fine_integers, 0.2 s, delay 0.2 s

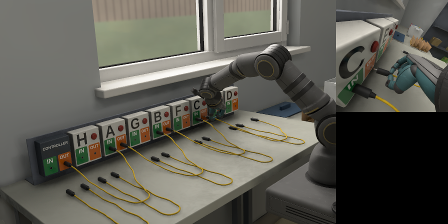R 587 -86 45, 41 -5 -91, -13 -99 0, 0, tips 13 30 90, 17 44 92, 5 37 53. Base. Camera -387 1073 487, 71 -66 -25, -69 -72 -6
58728,-8578,4492,30370,-1927,6570,0,1330,3050,9011,1660,4378,9169,525,3735,5313,0,0,0

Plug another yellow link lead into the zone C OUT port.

59211,-8848,4436,30368,-1927,6584,0,1619,4145,8428,1814,3415,8558,526,3741,5341,15,-2,0
